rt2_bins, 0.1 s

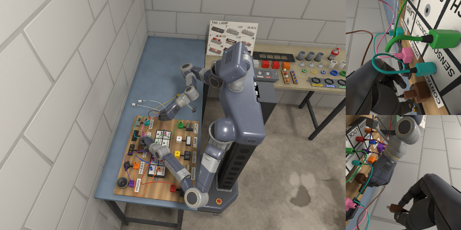R 413 -7 238, 81 -5 -58, 13 99 9, 3, tips 15 33 125, 16 56 126, 7 45 63, -10 43 56, -22 42 51. L 523 116 64, 73 7 -68, -14 99 -4, 13, tips 15 -27 124, 15 -66 125, 6 -43 74, -10 -40 66, -22 -39 59. Base. Camera 241 777 1289, 7 -61 -79, -99 -12 0

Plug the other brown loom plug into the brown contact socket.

0 128 128 128 128 128 128 254 128 128 128 128 128 128 128 128 128 128 128 128 128 128 128 119 127 136 128 129 129 222 128 128 128 128 128 128 128 128 128 128 128 128 128 128 128 128 128 128
